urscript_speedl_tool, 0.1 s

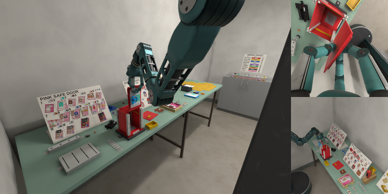R -59 245 756, 0 100 -1, 73 -1 -68, 4, tips 0 -17 152, 6 4 151, -6 3 151. Base. Camera 559, 0 35 94, 100 -1 0

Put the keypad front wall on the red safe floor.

speedl(in_tool([-0.007, 0.010, 0.022, 0.20, 0.08, 0.01]), a=5)
rq_move(255)
set_thumb([0.000, 0.000, 0.000])
set_index([0.000, 0.000, 0.000])
set_middle([0.000, 0.000, 0.000])
set_base([0.000, 0.000, 0.00])
